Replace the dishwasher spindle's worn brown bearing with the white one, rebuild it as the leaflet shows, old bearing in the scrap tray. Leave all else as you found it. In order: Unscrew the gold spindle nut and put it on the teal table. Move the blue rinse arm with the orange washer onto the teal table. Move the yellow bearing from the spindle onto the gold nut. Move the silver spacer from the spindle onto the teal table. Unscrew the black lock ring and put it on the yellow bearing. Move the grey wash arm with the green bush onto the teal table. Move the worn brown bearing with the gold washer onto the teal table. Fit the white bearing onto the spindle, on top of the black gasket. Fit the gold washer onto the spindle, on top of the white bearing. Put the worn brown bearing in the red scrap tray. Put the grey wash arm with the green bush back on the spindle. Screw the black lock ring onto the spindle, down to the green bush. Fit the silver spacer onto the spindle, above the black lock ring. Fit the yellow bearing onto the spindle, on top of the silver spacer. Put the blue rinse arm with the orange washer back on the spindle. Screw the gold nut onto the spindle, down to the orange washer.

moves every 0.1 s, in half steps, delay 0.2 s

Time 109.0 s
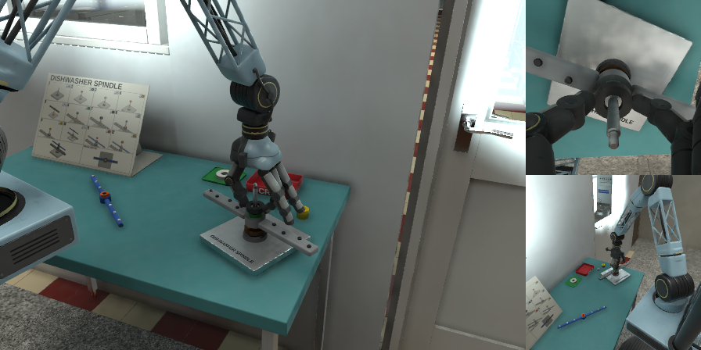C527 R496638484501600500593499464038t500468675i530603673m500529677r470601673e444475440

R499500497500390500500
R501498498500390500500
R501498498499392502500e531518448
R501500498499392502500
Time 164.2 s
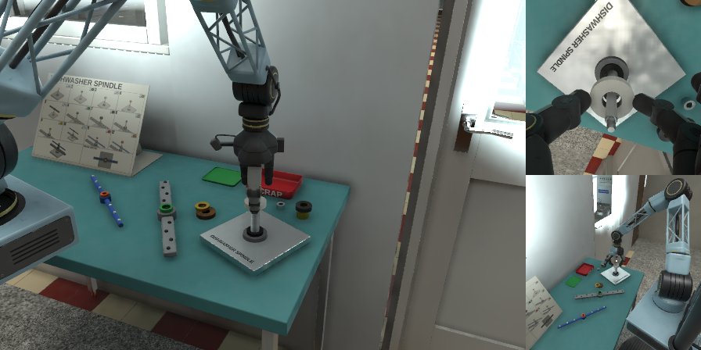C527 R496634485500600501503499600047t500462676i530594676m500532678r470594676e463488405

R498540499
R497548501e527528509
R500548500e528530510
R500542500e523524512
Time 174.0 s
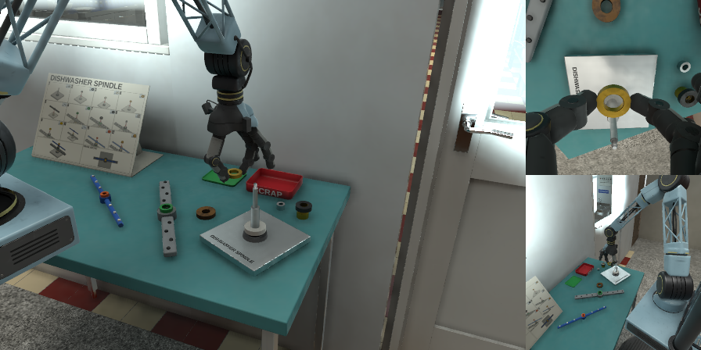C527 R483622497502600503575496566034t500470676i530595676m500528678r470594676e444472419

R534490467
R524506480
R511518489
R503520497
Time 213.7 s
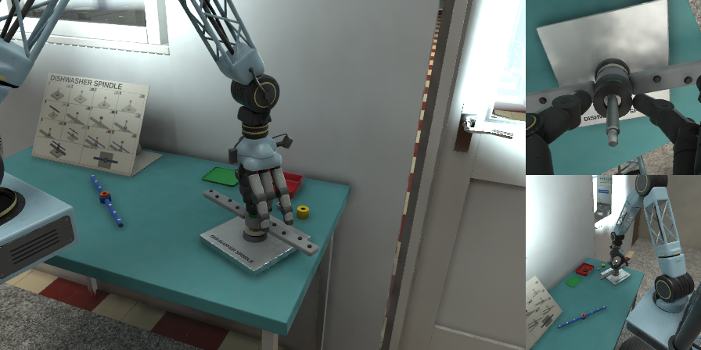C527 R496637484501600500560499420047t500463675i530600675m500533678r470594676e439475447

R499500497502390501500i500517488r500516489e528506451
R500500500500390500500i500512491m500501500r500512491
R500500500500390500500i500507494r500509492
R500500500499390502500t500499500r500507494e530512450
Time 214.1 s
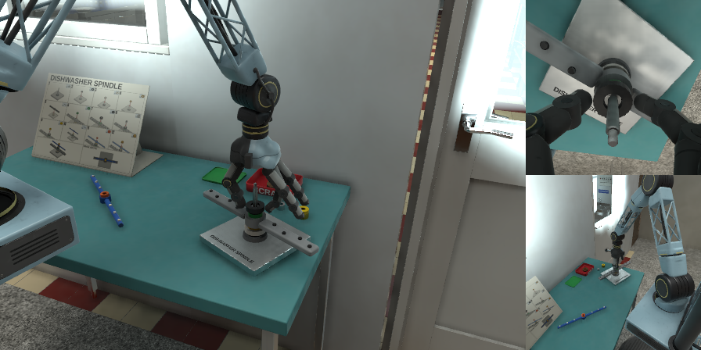C527 R496638484500600500599500486048t500463676i530617663m500535678r470614666e444475439

R500500500499392502500
R501500498500392500500i500504496r500505496
R499500502502390501500
R498500499501392503500e533520449
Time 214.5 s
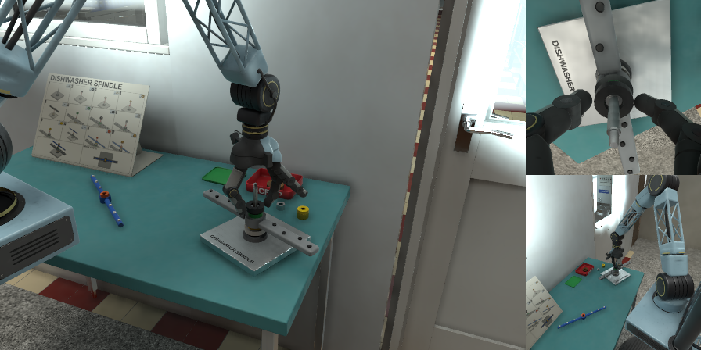C527 R496638484500600500580500560049t500463676i530621660m500535678r470621661e450478429

R503500499499394502500r500501499
R500500500500396500500e532522451
R497502501500396500500
R500502500500396500500
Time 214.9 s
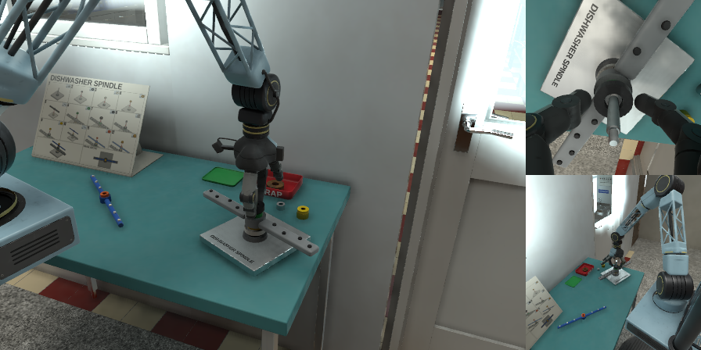C527 R496637484500600500516500599049t500462676i530622660m500535678r470625657e456481420

R500500500502396501500
R499500502502396501500e531532448
R500500500500398500500
R500502500500400500500
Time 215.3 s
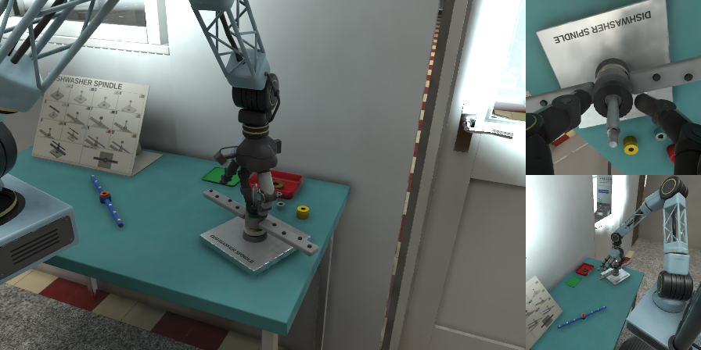C527 R496638484500600500445500583050t500462676i530622660m500535678r470625657e462486411

R499500502500400500500e530536456
R500500500500402500500
R500500500500404500500
R499500502500410500500e525538463
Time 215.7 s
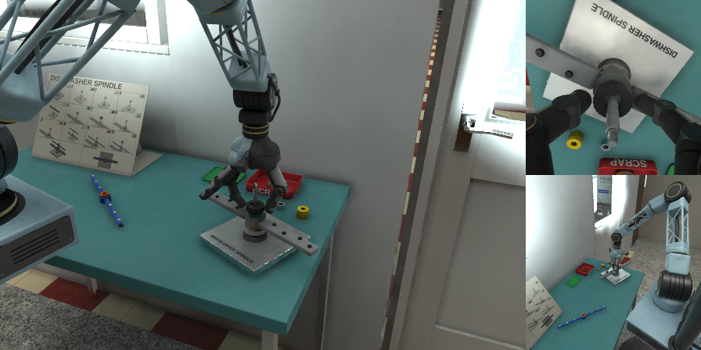C527 R496638484500600500406500534050t500462676i530622660m500535678r470625657e468493401

R500500500500442500500
hold
R499500502500498500500
hold
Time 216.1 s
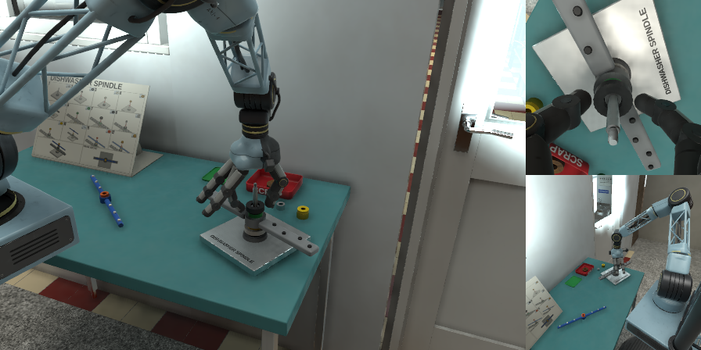C527 R496638484500600500405500467050t500462676i530622660m500535678r470625657e472500394

hold
Rt500504500i500503497m500497500
Rt500505500m500495500
Rt500505500
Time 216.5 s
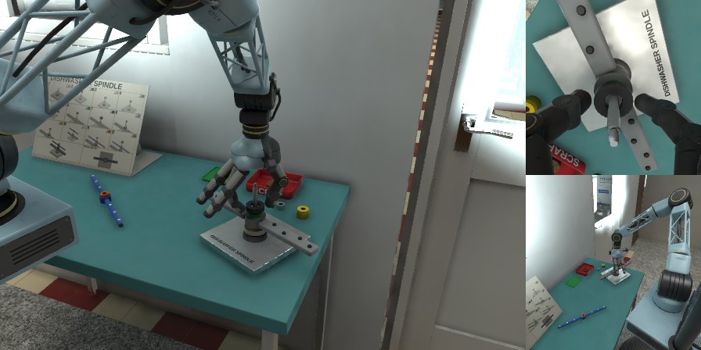C527 R496638484500600500406500466050t500462676i530622660m500535678r470625657e473500394

Rt500505500m500495500
R500500500500502500500t500504499i500503497m500494499r500499501
R500500500500508500500t500511497i500500499m500483495r500495504
R500500500500538500500t500518494i500496503m500473490r500493506
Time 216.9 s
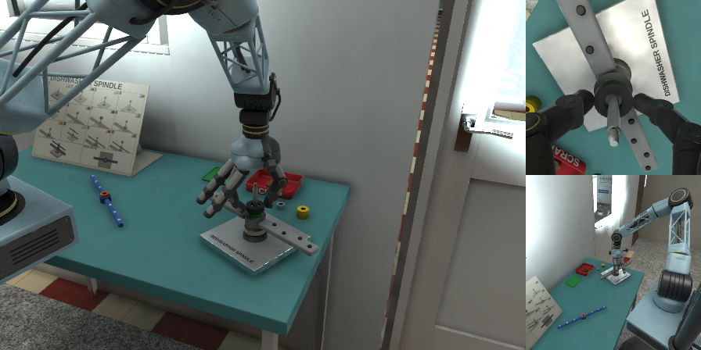C527 R496638484500600500406500467043t500466676i530621660m500532678r470625657e473500394

R500500500500572500500t500519494i500494505m500471489r500493506
R498500499500594500500t500520494i500494504m500470490r500492506e474464535
R498500499500600500500i500496503r500492506
R498498499500602500500i500496502m500471490r500492506
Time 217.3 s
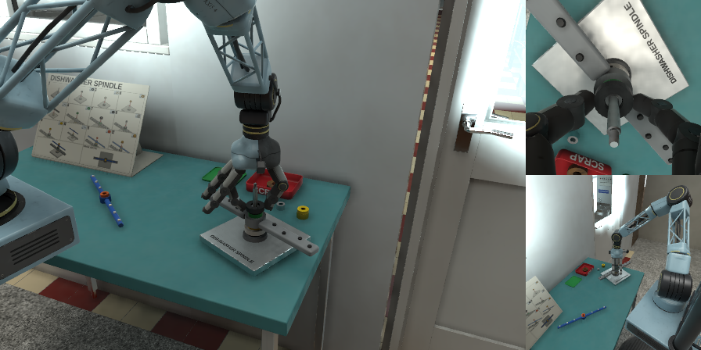C527 R496638484500600500400500500040t500468675i530613667m500530677r470618663e471497397

R498498499500600500500i500494504r500492505e473464543
R498500499500600500500i500496503r500492505
R498500499500602500500i500494503r500493504
R498498499498604499500i500497501r500493504e470472546
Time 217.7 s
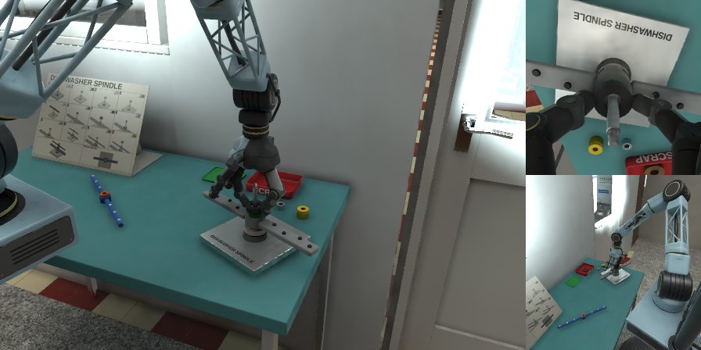C527 R496638484500600500424500566039t500467676i530608670m500530678r470608670e465490406

R498500499500606500500
R498500499500606500500i500496502r500495503
R498498499500604500500i500494503r500496502
R500500500499604502500
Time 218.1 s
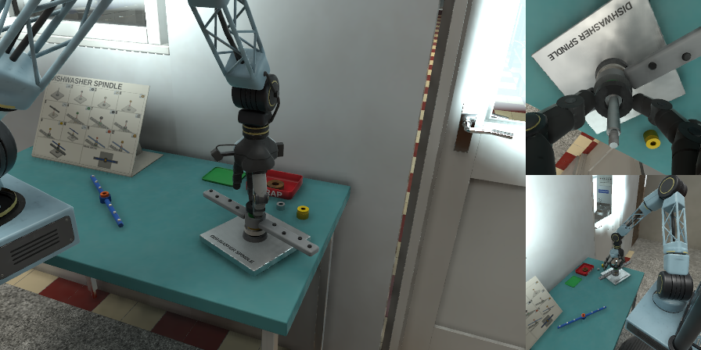C527 R496638484500600501489499599039t500468676i530604672m500530678r470601674e459484415

R500500500500608500500e474482545
R500500500500610500500i500496502r500499500
R497500501500610500500
R500500500500610500500r500498500
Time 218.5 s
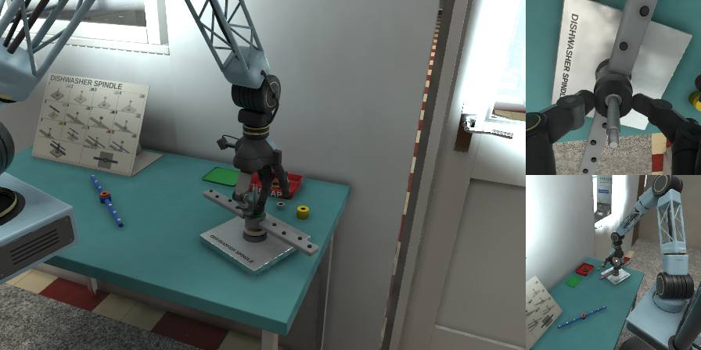C527 R496638484500600500560500580039t500468676i530598675m500530678r470597676e453479424

R500500500498610499500
R500498500498610499500e475492544
R500500500500610500500
R500500500500610500500
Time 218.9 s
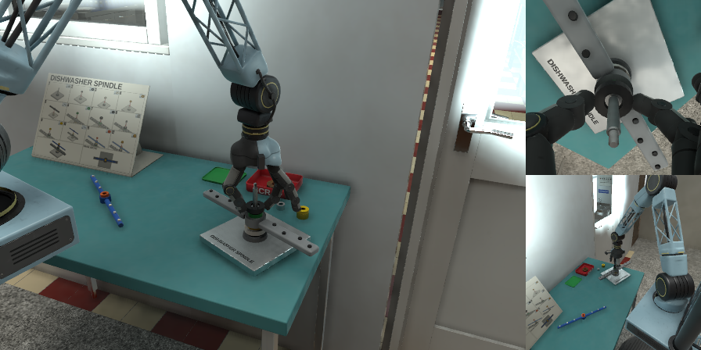C527 R496638484500600500599500514039t500468676i530595676m500530678r470595676e447476434

R500500500500610500500
R500500500500610500500
R500498500500610500500
R502500501498610499500e476500540
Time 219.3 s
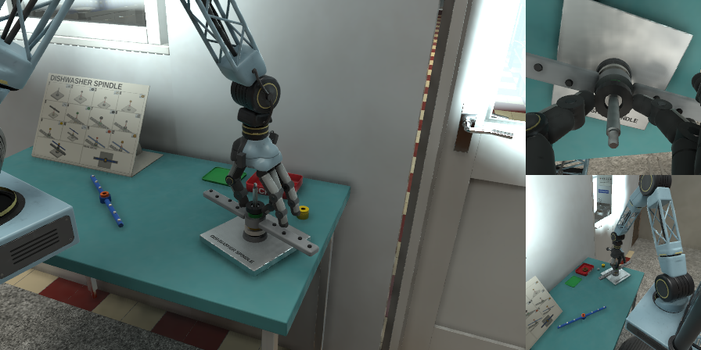C527 R496638484500600500580500440039t500468676i530595676m500530678r470595676e442475443

R502500501498610499500
R501500498500610500500
R501500498500610500500
R501500498500602500500
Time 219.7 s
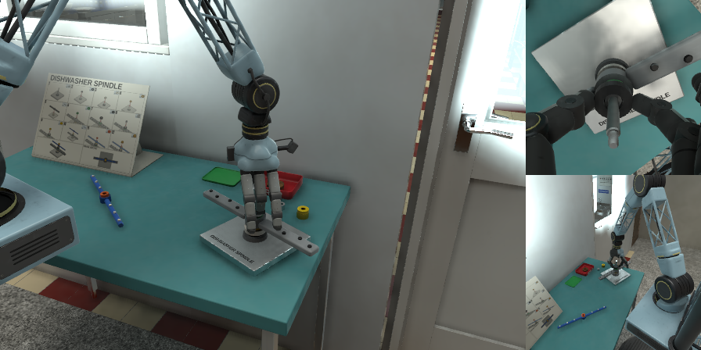C527 R496638484500600500514500401039t500468676i530595676m500530678r470595676e437475451

R501500498498566499500
R501498498498526499500
hold
hold
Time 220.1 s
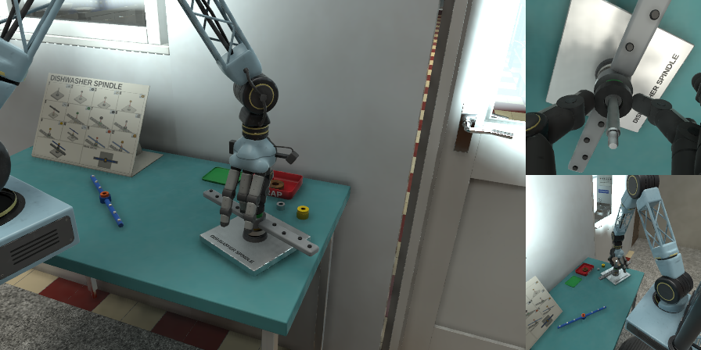C527 R496638484500600500457500410039t500468676i530595676m500530678r470595676e433475459

Rt500515496m500478493
R501500498t500505499m500492498
Rt500499500m500500501
R501500498500490500500m500501500
R501500498500454500500t500499500
R500500500500416500500m500501500e523496462
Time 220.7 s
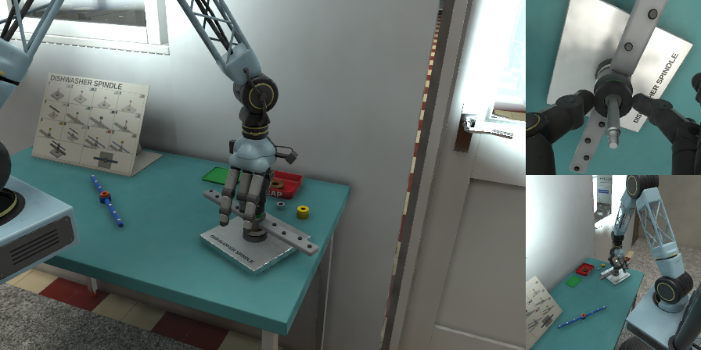C527 R496638484500600500457500410041t500466676i530595676m500531678r470595676e432475460

R500500500500394500500t500498500m500502500
R500500500502388501500t500497500m500503500
R498500499501388503500
R498500499499390502500
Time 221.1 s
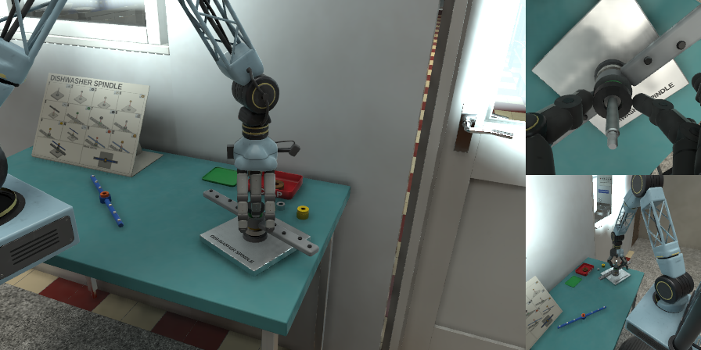C527 R496638484501600500514500401045t500464676i530595676m500533678r470595676e436475454

R500500500500390500500i500514492r500514493
R499500502502390501500i500517491r500517491e528504451
R500498500502390501500i500517490r500521488
R501498498502390501500i500516489r500517488
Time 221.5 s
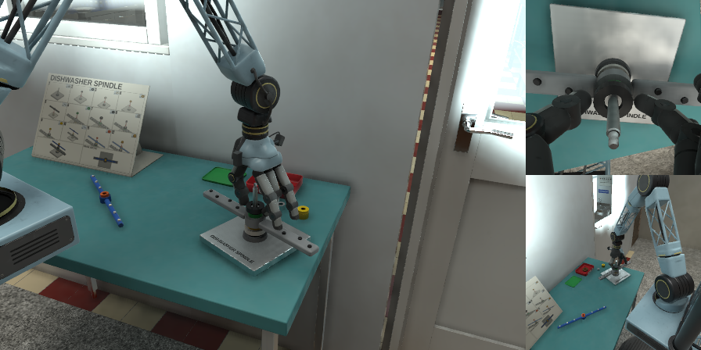C527 R496638484500600500580499441049t500462676i530601674m500535678r470602673e441475446

R500500500500390500500r500512490
R500502500500390500500i500510491e531510452
R500502500499390502500r500503497
R500500500499390502500i500504496r500503497
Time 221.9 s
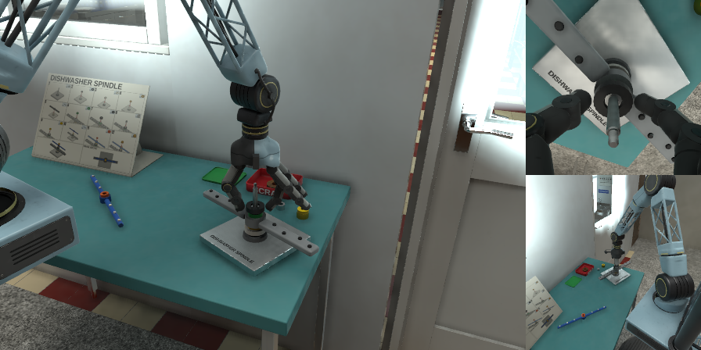C527 R496638484501600500599499515049t500462676i530620661m500535678r470619662e446476436

R500500500502390501500r500503497
R500500500502392501500i500505496r500503497e531516448
R499500497500394500500i500505496
R500500500500394500500i500505496r500505496
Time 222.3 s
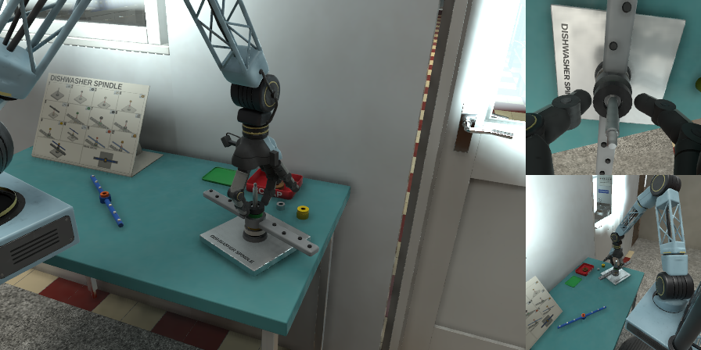C527 R496638484500600500559500581049t500462676i530620661m500535678r470617664e452478427

R497500501500394500500i500502498e531524452
R500500500500396500500
R502500501500396500500r500505496
R499500502500396500500r500505496e531532452
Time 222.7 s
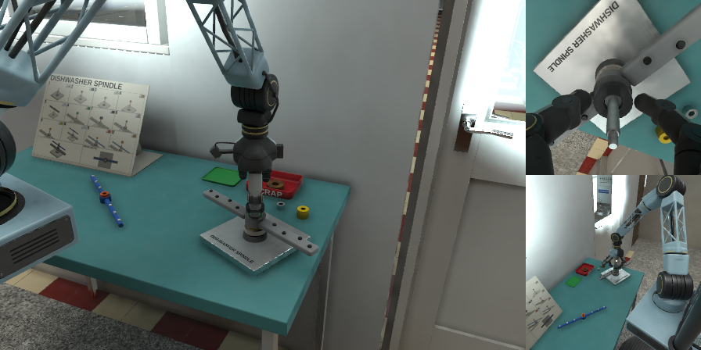C527 R496638484500600500488500599049t500462676i530624657m500535678r470619662e458482417

R500500500500396500500
R501502498500400500500
R499500502500400500500r500502498
R499500502499400502500e530540454
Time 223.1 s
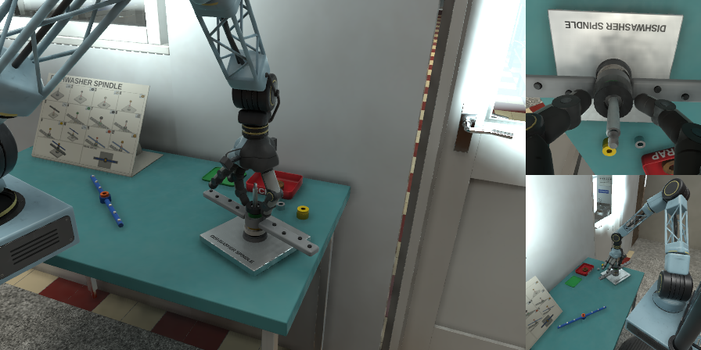C527 R496638484500600500424500565049t500462676i530625657m500535678r470623658e464488407

R500500500500402500500
R500502500500404500500
R497500501500410500500e525536463
R500500500500442500500
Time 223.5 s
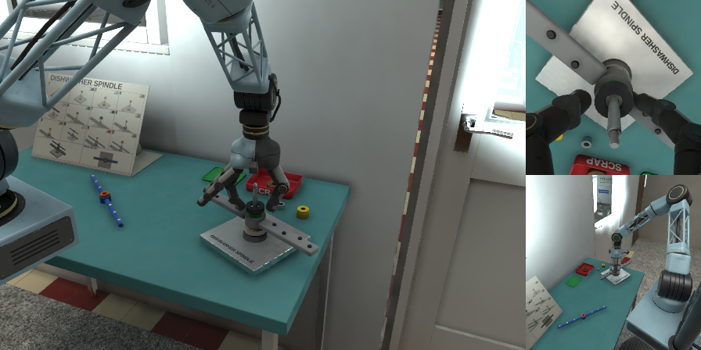C527 R496638484500600500400500500049t500462676i530625657m500535678r470623659e469496399

hold
R499500502500498500500
hold
hold
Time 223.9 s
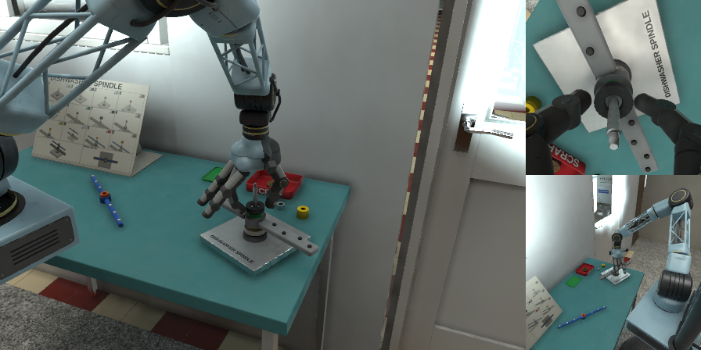C527 R496638484500600500406500466049t500462676i530625657m500535678r470623659e473501393

Rt500504500m500496500r500502498
Rt500505500m500495500
Rt500505500m500495500
Rt500505500m500495500
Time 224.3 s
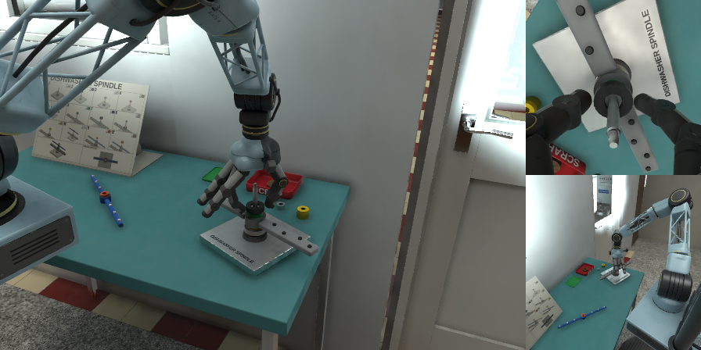C527 R496638484500600500406500467047t500463676i530625657m500533678r470623659e473501394

Rt500503499m500495499
R500500500500508500500t500510497i500495504m500484495r500499500
R500500500500540500500t500517495i500493506m500474491r500496503
R500500500500574500500t500519494i500493506m500470489r500493506
R500500500500594500500t500519494i500492506m500470489r500494505e476464535
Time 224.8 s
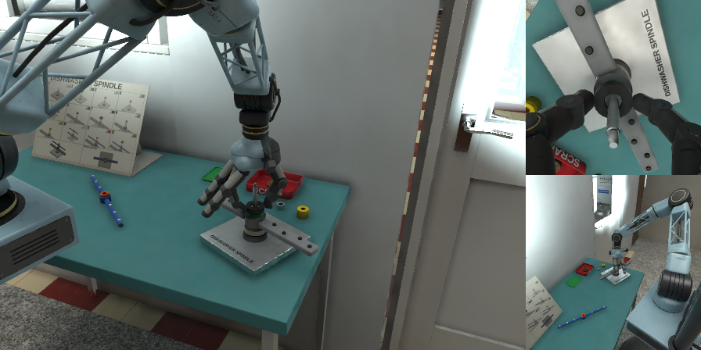C527 R496638484500600500405500468041t500467676i530624658m500531678r470621660e473500394

R500500500500598500500t500519494i500492506r500495503
R500500500500600500500i500492506r500495503
R500500500500600500500i500492505r500497502e473466543
R500500500500600500500i500492505
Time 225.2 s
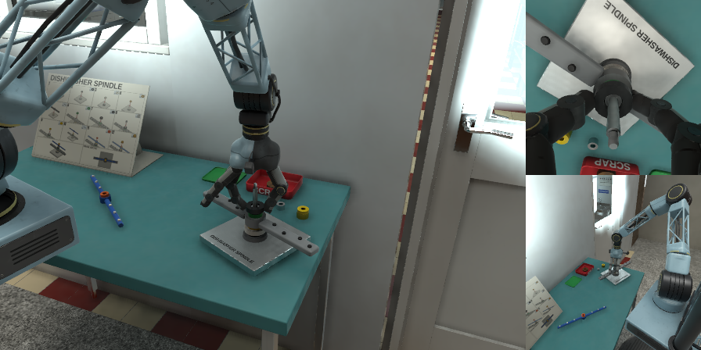C527 R496638484500600500404500527038t500468675i530614665m500530678r470612668e468494401

R500500500500602500500i500492505
R500500500500604500500i500492505r500503498e471472547
R500500500500606500500
R500498500500606500500
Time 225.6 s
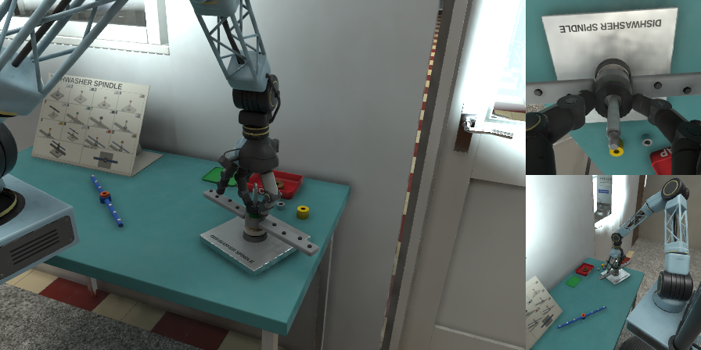C527 R496638484500600500445500583038t500468675i530605671m500530678r470605672e462487410

R500500500498604499500e472478545
R500500500500604500500
R500498500500606500500
R500500500500610500500
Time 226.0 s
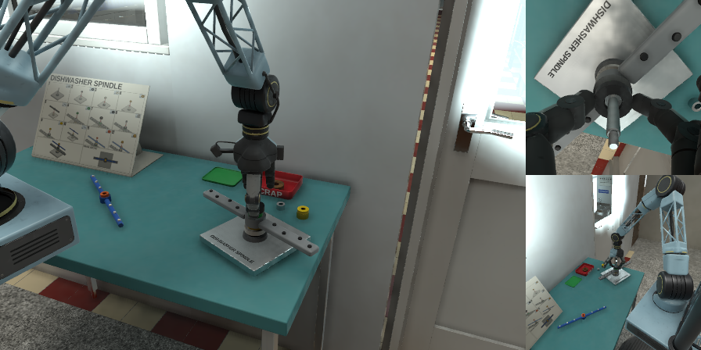C527 R496638484500600500516500599038t500468675i530600675m500530678r470605672e456482419

R500500500500610500500
R500498500500610500500
R500500500500610500500e475490544
R500500500498610499500
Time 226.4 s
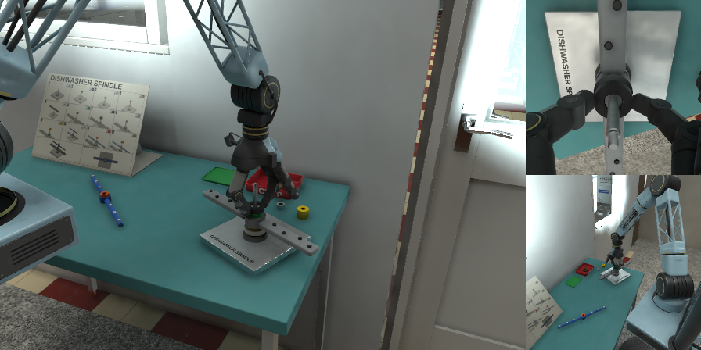C527 R496638484500600501581500559038t500468675i530599675m500530678r470605672e450478429

R500500500500610500500
R500500500500610500500
R500500500500610500500e476494540
R500500500500610500500
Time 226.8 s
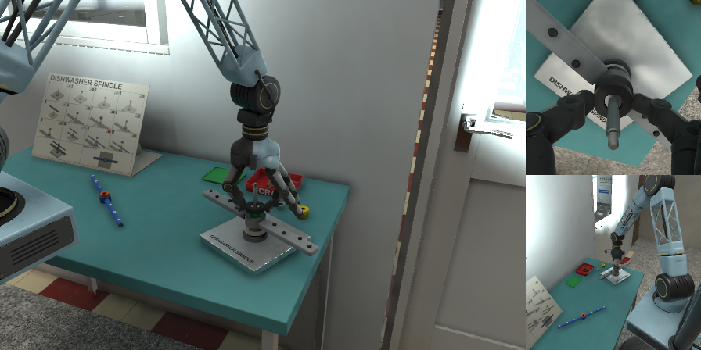C527 R496638484500600500599500485038t500468675i530599675m500530678r470605672e445476438

R500500500500610500500
R500500500500610500500
R500500500498610499500e476500542
R500500500498610499500
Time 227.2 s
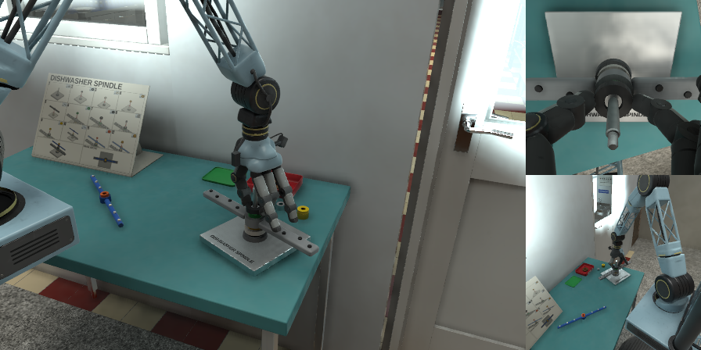C527 R496638484500600501559500420038t500468675i530599675m500530678r470605672e440475447

R500500500500610500500
R501500498500602500500
R501498498500566500500
hold
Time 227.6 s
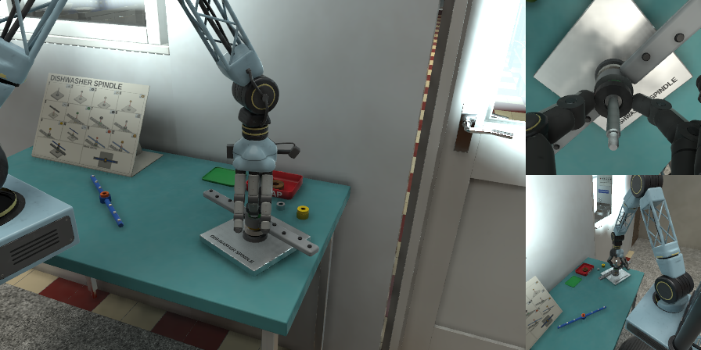C527 R496638484500600500485500401038t500468675i530599675m500530678r470605672e435475455

R501500498500504500500
hold
hold
Rt500510498m500485496r500501499
